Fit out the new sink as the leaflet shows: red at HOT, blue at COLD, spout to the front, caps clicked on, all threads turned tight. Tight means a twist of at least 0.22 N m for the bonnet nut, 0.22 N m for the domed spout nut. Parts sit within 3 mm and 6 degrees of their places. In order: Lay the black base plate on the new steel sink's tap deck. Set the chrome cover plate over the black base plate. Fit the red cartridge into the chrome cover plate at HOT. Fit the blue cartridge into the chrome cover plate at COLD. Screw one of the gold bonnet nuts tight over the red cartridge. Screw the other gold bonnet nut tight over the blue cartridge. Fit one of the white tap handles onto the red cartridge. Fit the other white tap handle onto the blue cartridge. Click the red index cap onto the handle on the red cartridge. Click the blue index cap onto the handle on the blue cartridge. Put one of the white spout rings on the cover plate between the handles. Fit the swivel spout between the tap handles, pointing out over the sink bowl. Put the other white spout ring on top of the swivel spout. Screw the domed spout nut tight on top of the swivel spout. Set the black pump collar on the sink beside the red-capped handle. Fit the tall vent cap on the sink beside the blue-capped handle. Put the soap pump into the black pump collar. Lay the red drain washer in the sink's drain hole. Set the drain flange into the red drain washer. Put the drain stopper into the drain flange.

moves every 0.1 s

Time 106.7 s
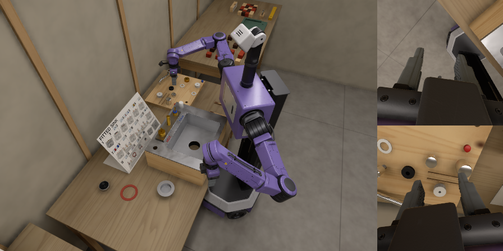C549 R475784599500600500505500400056e551722630 L523752386500600500480500598051e596735366

R526524564500462500500
R527525564500463500500
R527526564500463500500
R528528563500463500500e525489496
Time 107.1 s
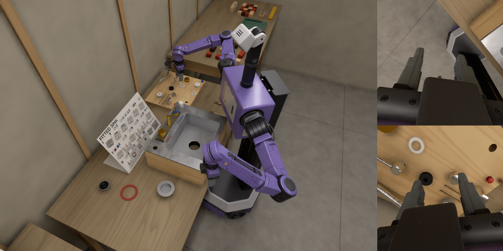C549 R483792620500600500545500411056e563718630 L523752386500600500480500598051e596735366

R528529563501463500500e519489496
R527532561501464501500
R526535560501465501500
R522536552500470500500
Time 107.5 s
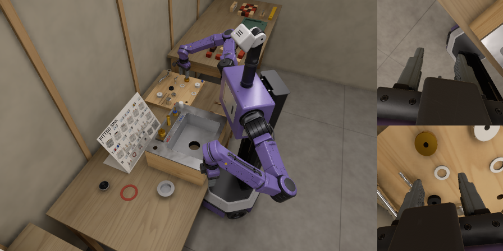C549 R491803640500600500576500435056e568716629 L523752386500600500480500598051e596735366

R517535540501477500500
R511528525501485500500
R506518512
hold
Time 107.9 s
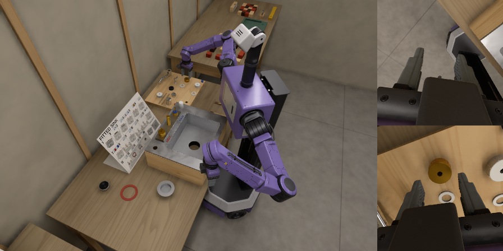C549 R495812648500600500586500449056e567718629 L523752386500600500480500598051e596735366

R501502501500499500500
hold
hold
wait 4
R499500499
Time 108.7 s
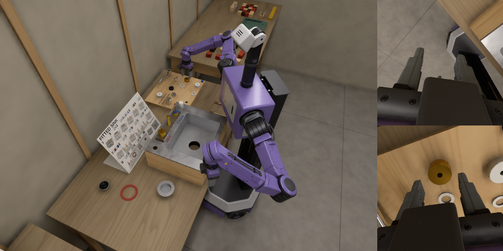C549 R495812648500600500586500449056e567718629 L523752386500600500480500598051e596735366

hold
hold
hold
R501510502
R502521503
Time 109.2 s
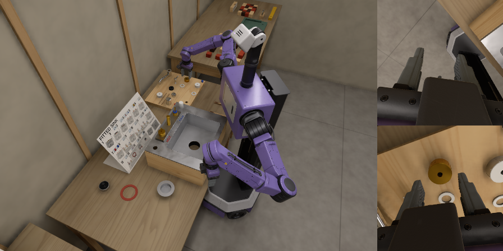C549 R495812648500600500586500449056e567718629 L523752386500600500480500598051e596735366

R502529503
R501529502
R500520501
hold
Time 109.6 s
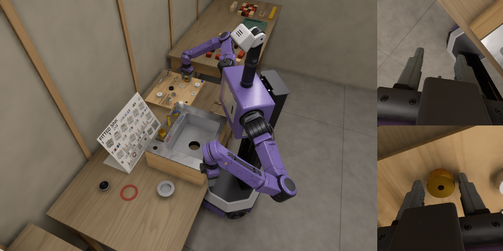C549 R495821649500600500586500449056e563721630 L523752386500600500480500598051e596735366

hold
hold
hold
R500500500500500500460
